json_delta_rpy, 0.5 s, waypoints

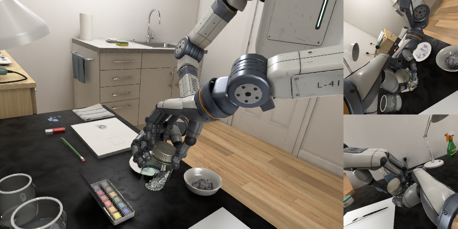R 428 -53 134, 54 75 -39, 84 -45 29, 49, tips 17 15 124, 21 76 126, 3 81 126, -13 79 122, -28 71 109. L 416 -46 162, 24 -18 -95, 14 98 -15, 41, tips 16 -17 124, 21 -72 125, 5 -75 126, -12 -67 122, -28 -69 109. Camera 703 270 401, -63 -69 -36, -76 64 11

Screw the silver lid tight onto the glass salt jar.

{"right": {"position": {"x": -1.6, "y": -0.2, "z": -0.4}, "rotation": {"roll": -3.6, "pitch": 3.9, "yaw": 16.4}, "grip": 0.35, "thumb": {"thumb_x": 1.9, "thumb_y": 41.9, "thumb_z": -13.0}, "index": {"index_x": -0.9, "index_y": -23.0, "index_z": -5.4}, "middle": {"middle_x": 1.2, "middle_y": -15.5, "middle_z": -3.5}, "ring": {"ring_x": 1.0, "ring_y": -6.0, "ring_z": -1.0}, "little": {"little_x": 0.1, "little_y": 0.7, "little_z": 0.0}}, "left": {"position": {"x": 1.1, "y": 2.6, "z": -1.3}, "rotation": {"roll": 13.4, "pitch": -3.4, "yaw": -50.8}, "grip": 0.27, "thumb": {"thumb_x": 0.0, "thumb_y": -39.0, "thumb_z": -13.0}, "index": {"index_x": -0.4, "index_y": 21.4, "index_z": -6.0}, "middle": {"middle_x": 0.4, "middle_y": 14.2, "middle_z": -4.7}, "ring": {"ring_x": 0.8, "ring_y": 4.6, "ring_z": -1.1}, "little": {"little_x": 0.1, "little_y": 0.1, "little_z": 0.0}}}
